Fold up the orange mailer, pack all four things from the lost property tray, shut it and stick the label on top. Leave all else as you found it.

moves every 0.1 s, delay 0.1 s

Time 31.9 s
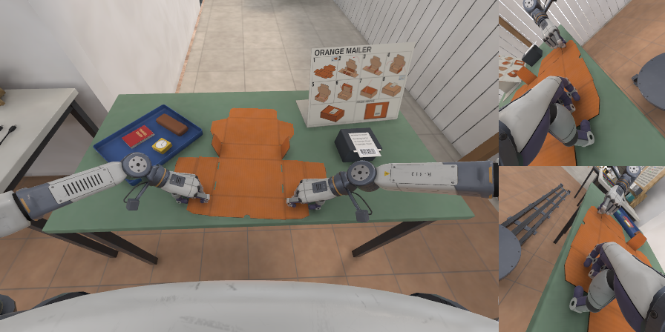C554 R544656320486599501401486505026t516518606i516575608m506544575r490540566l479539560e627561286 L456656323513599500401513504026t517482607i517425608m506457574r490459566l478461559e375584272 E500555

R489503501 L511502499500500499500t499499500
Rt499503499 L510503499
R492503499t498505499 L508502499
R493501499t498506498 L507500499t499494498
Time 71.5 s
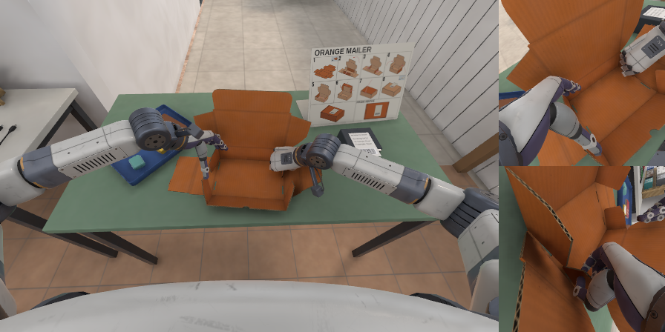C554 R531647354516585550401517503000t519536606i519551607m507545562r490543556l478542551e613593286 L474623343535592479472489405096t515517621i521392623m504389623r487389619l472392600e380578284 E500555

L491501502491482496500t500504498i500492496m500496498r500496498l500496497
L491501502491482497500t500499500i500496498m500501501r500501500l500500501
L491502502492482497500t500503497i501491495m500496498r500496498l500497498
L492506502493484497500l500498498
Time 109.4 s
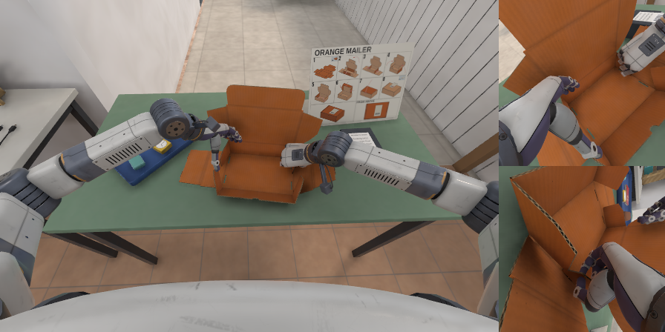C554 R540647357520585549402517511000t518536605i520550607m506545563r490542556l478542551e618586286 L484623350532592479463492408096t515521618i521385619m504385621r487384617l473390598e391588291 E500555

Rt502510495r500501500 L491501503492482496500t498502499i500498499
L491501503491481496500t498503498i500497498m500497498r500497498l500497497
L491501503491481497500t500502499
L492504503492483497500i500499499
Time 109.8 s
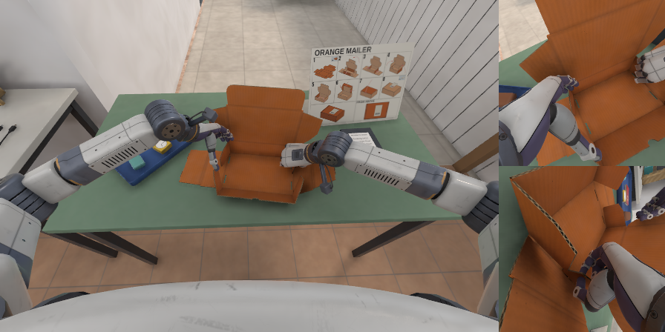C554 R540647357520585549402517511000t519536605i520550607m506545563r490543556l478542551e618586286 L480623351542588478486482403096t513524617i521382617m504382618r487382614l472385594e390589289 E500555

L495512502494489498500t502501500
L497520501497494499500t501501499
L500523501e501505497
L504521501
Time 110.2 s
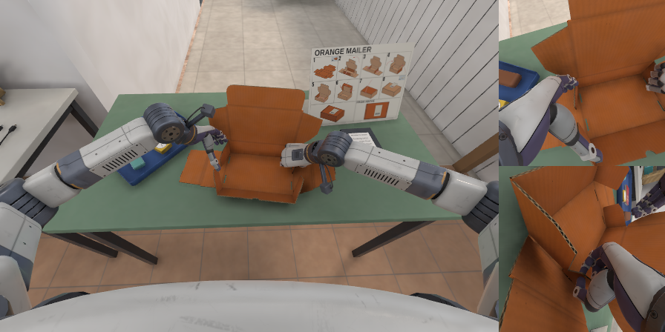C554 R540647358520585548402517511000t519536605i520550607m506545563r490543556l478542551e618586286 L479628351547586478499476403096t515525616i521382617m504381618r487381614l472385593e390591287 E500555

L511514500
L515509499
L516510498
L513513498
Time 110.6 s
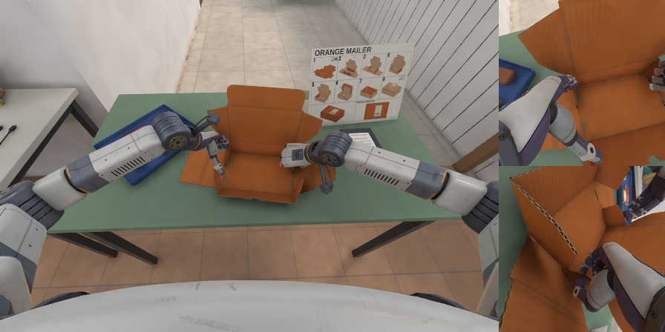C554 R540647358520585549402517511000t519536605i520550607m506545563r490543556l478542551e618586286 L482632352547586480500477403096t515525616i521382617m505383617r487381614l472385593e392593289 E500555

L508516499
L503513501
L501514500
L501513500
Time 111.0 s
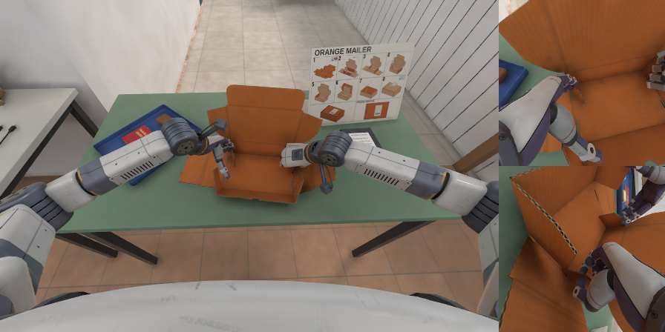C554 R540647358520585549402517511000t519536605i520550607m506545563r490543556l478542551e618586286 L485637351547586479500477403096t515525616i523381616m503381618r487381614l472385593e394595288 E500555

Li497501500
L500506500i495502500m503499500
L500505500i495502501
Li494502501
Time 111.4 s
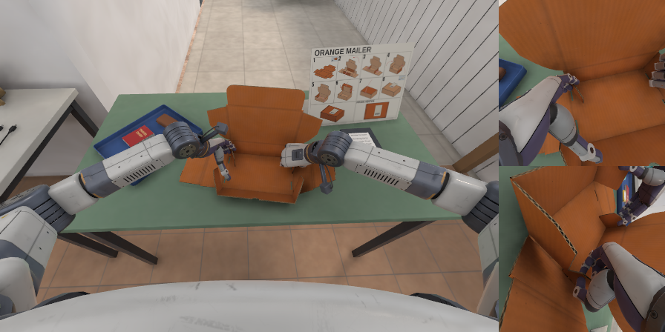C554 R540647358520585549402517511000t519536605i520550607m506545563r490543556l478542551e618586286 L485638351547586480499478402096t515525616i525381616m502382618r487381614l472385593e394596288 E500555

Rt501509496i501493496 Li493502501m504499500
Rt500504499i500497499 L500506500
R500504500t500499500i500501500 L500507500i492503501m505498500
R499493498t500497501i500503500 L500508500
R498478496t500499500i500501500 Li491503501
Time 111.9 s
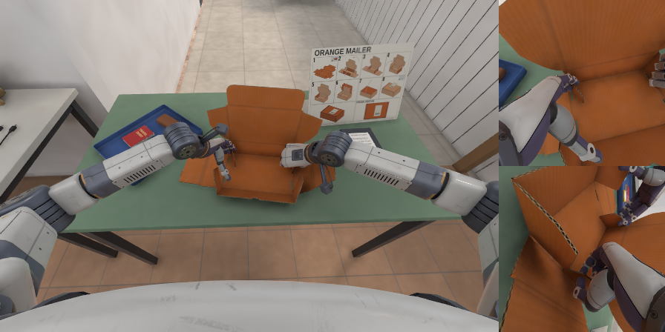C554 R540647357521585548402517511000t518534606i519552607m506545563r490543556l478542551e618586286 L485639351547586481499479402096t515525616i524381616m502382618r487381614l472385593e394596288 E500555

R497464494t500498500i500502500 Li490503501m506497500
R496461492499500500500t500496499i500505500m500500501
R497468486495501500500t499489501i498517500m500499505r500500503l500498504 L499507499496500500500i489504501
R499478478490502501500t500496501i499508501m500500506r500499504l500499504 Lm507497499
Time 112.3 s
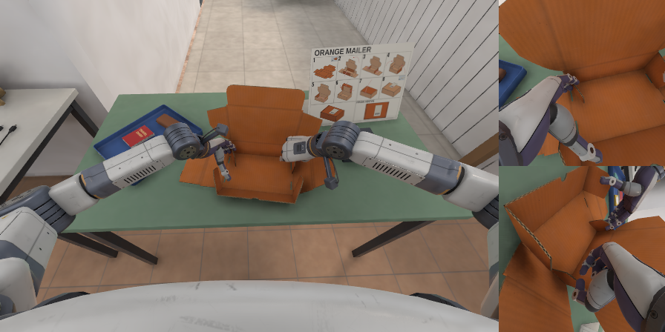C554 R539633353520586547402517511009t518528606i519560607m506544565r490543557l478541552e621581286 L485639351547586481499479402096t515525616i524381616m502382618r487381614l472385593e394596288 E500555

R501487469485503502500t499494501i498511501m500500506r500498507l501497504 Li488504501m508497499
R501493464481503502500t500498500i499506500m500500506l501498503 Li488504501m508496499
R501497461480503502500t499496500i499507500m500499505r500500503l501499503 Li487505501
R502500462480503502500t499499500i499502500r500500502 Lm509496499
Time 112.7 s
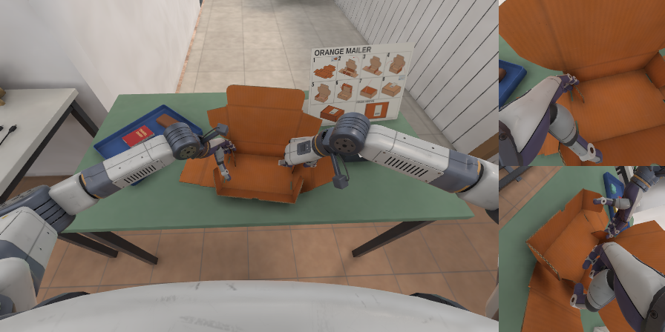C554 R539629339520594526402517511019t517523606i517571608m506544573r490541564l479538557e623578285 L485639351547586481499479402096t515525616i524381616m502382618r487381614l472385593e394596288 E500555

R503508472485503502500r500500502 Li486506501
R504518487491502501500t500501500i500499500r500499502l500501502 Lm510496499
R505526498
R506529503498500500500l500500501 Li485506502m511495499
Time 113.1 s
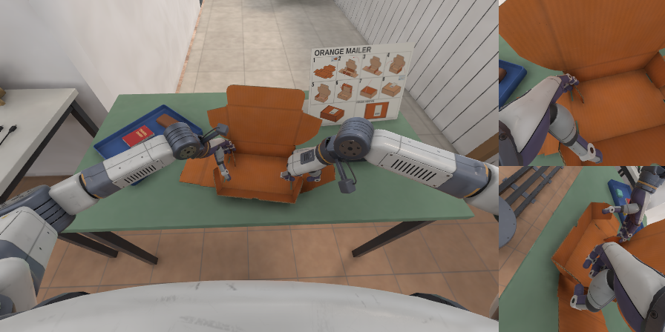C554 R541634331519597512402517511019t517523606i517571608m506543574r490540566l479539560e624579282 L485639351546587481499479402096t515525616i523382616m502382618r487381614l472385593e394596288 E500555

R504522504 Lm512495499
hold
Li484507501m513495498
Rt500503500i500496500 Li484508501
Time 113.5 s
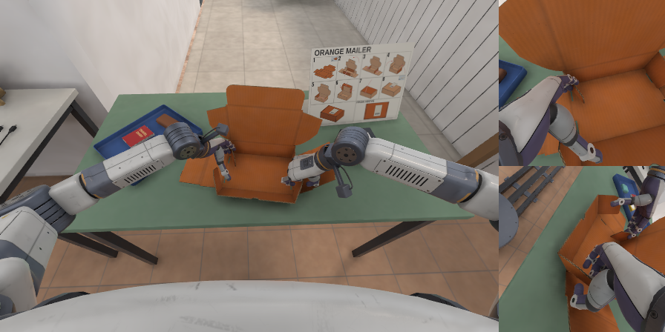C554 R542640332519598512402517511019t517523606i517571608m506543574r490540566l478539560e624581281 L485638351546587481499479402096t515525616i523380616m502382618r487381614l472385593e394596288 E500555

Rt501505500i501495500
Ri501495500 Li484508502m514494498
Ri501495500 Li483508502
Ri500495500 Lm515494497
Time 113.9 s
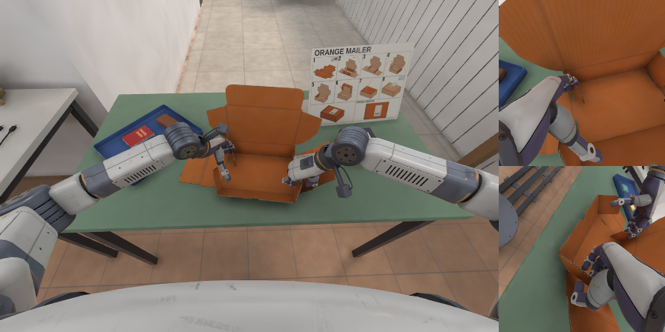C554 R542640332519598512402517511011t518528607i518564608m506543574r490540566l478539560e624581281 L485638351546587481499479402096t515525616i523381616m502382618r487381614l472385593e394596288 E500555

Rt500502500i500495500
Rt500503500i501495500 Lm516494497
Rt500504500i501495500 Li482510501
Rt500504500i501495500 Lm517494497
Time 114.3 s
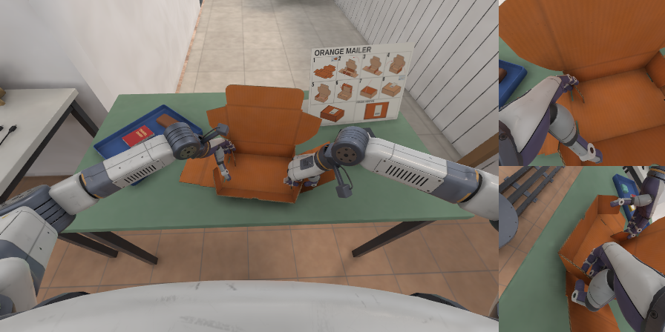C554 R542640332519598512402517511004t518531607i519558608m506543574r490540566l478539560e624581281 L485639351546587481499479402096t515525616i523381616m502382618r487381614l472385593e394596288 E500555

Rt500504500i500495500 Li482510501
Rt500503500i500495500 Li481510502m518494497
Rt500503499i500496499
Rt500502498i501497497 Lm519493497
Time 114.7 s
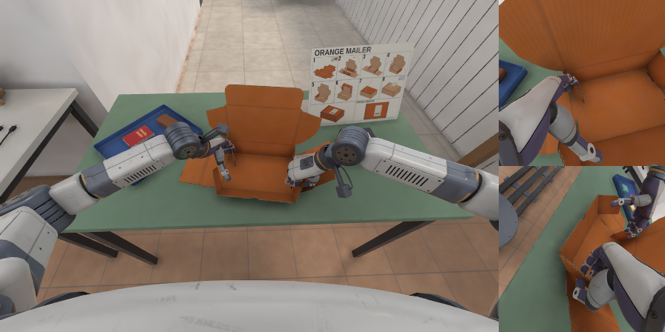C554 R542640332519598512402517511000t518534607i519554609m506543574r490540566l478539560e624581281 L485639351546587481500479402096t515525616i523381616m502382618r487381614l472385593e394596288 E500555

Rt501506496i502493495m500500497r500500497l501500497
Rt501510494i502490493 Li480511502
R498502509495501500500m500500497r500500497 Lm520493496
R496504519490502501500t500510495i501488493m500500497r500500497l501501497
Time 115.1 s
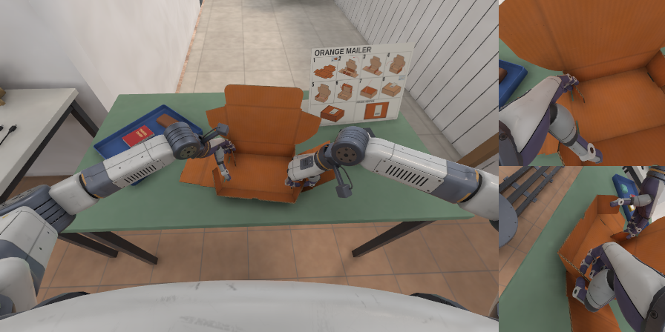C554 R541640332518598510402517511000t519535606i522554608m506543571r490540563l479539557e624581282 L485639351546587481500479402096t515525616i523381616m502382618r487381614l472385593e394596288 E500555

R494506526486502501500m500500497 Li480512502
R493509527484502502500m500500497r500500497l500500498e476504527 Lm521493496
R493512525484503502500t501510496i502491495m500500497r500500497l500500498
R496515523486503502500 Lm522493496
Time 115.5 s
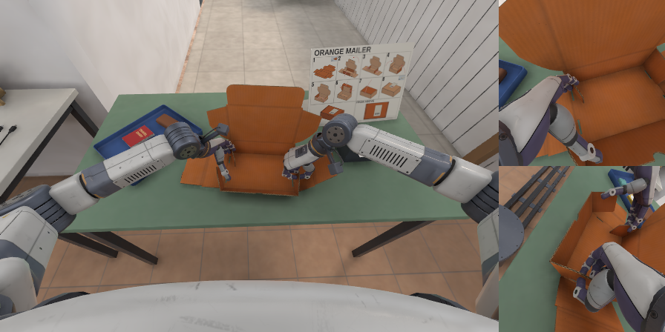C554 R539642341516598490402517511000t518535606i520550606m506545568r490540560l479540554e615583292 L485639351546587481500479402096t515525616i523381616m502382618r487381614l472385593e394596288 E500555

R498518518489502501500m500500497r500501498l500501498
R500520515491502501500 Li479512502m523493495
R500516509
R500511503i501494497m500500497r500501499l500501499
